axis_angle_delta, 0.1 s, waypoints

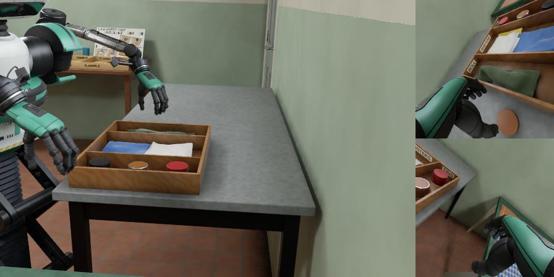R 442 -221 990, 1 1 -100, 94 33 1, 63, tips 15 8 125, 21 86 126, 3 86 125, -12 86 122, -27 88 109. L 254 457 934, 1 0 -100, -96 27 -1, 69, tips 15 -5 124, 21 -89 125, 4 -89 126, -13 -90 122, -28 -91 109. Base. Camera 1070 -822 1325, -39 86 -32, 91 42 3

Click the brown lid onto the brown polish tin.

right position: 0.0 0.1 -0.1; rotation: -0.13 -0.01 0.99 0.9; gripper: 6.4; thumb: 0.0 -0.1 0.0; index: 0.0 0.0 0.0; middle: 0.0 0.1 0.0; ring: 0.0 0.0 0.0; little: 0.0 0.0 0.0
left position: -2.5 0.3 -3.1; rotation: 0.18 0.94 -0.29 0.4; gripper: 7.0; thumb: 0.0 0.0 0.0; index: 0.0 0.0 0.0; middle: 0.0 -0.1 -0.1; ring: 0.0 0.0 0.0; little: 0.0 0.0 0.0
base: 0.0 0.0 0.0
